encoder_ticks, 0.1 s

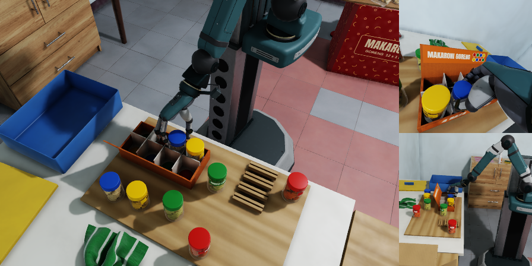R joints 96 28 120 -13 33, 33 -563 879, 30 -24 -92, -52 -85 5, 47, tips 16 16 124, 22 78 125, 4 78 125. Torso joints 578. Base. Camera 429 -975 1632, -37 49 -79, 79 61 0
3139,2371,3413,1897,2421,47,16,16,124,22,78,125,4,78,125,578,0,0,2048

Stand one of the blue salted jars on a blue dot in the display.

3140,2381,3413,1887,2421,32,17,35,120,21,65,123,4,70,123,578,0,0,2048
